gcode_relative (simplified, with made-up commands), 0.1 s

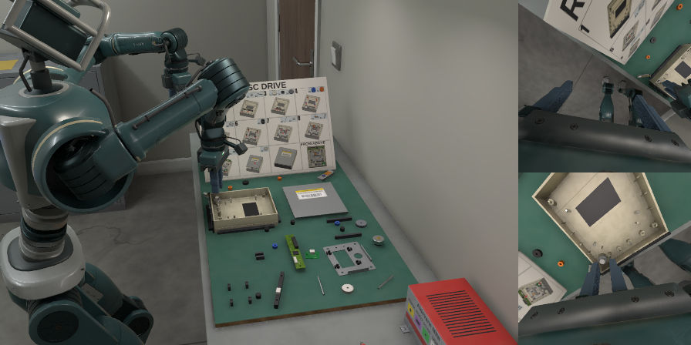R 410 7 84, 0 0 -100, -69 -72 0, 19. L 413 238 237, 0 0 -100, 0 -100 0, 110. Base. Camera -63 -1109 762, 42 78 -47, 87 -49 -3

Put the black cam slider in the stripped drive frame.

T1 G91 G1 X-1.1 Y-13.1 Z1.6 A-0.1 B0.3 C-2.9 S18.6
